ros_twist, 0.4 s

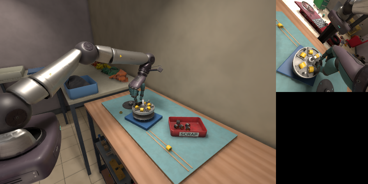R 554 211 134, 0 0 -100, -91 -42 0, 11, tips 15 28 124, 15 66 126, 6 43 74, -10 40 66, -22 40 59. Base. Camera 273 -457 502, 35 84 -41, 92 -40 -3

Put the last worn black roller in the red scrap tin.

twist: {linear: {x: 0.002, y: -0.004, z: -0.057}, angular: {x: 0.00, y: 0.00, z: 0.00}}
gripper: {position: 0.011}
thumb: {thumb_x: 0.000, thumb_y: 0.000, thumb_z: 0.000}
index: {index_x: 0.000, index_y: 0.000, index_z: 0.000}
middle: {middle_x: 0.000, middle_y: 0.000, middle_z: 0.000}
ring: {ring_x: 0.000, ring_y: 0.000, ring_z: 0.000}
little: {little_x: 0.000, little_y: 0.000, little_z: 0.000}
cmd_vel: {linear: {x: 0.000, y: 0.000}, angular: {z: 0.000}}
